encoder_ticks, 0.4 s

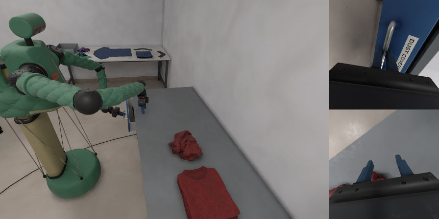R joints 101 45 -114 107 87 -69 79, 771 -206 1031, 10 0 -99, 29 96 3, 59. L joints 49 48 -113 111 -30 -72 28, 594 219 674, 87 1 -49, 49 1 87, 12. Torso joints 784. Base. Camera 661 -1279 1814, 20 79 -58, 98 -21 5
3193,2562,754,3269,3036,1261,2948,59,2609,2594,762,3315,1708,1224,2363,12,784,0,0,2048

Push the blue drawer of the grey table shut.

3193,2563,754,3270,3037,1261,2947,59,2637,2577,776,3269,1741,1269,2358,0,783,0,0,2048
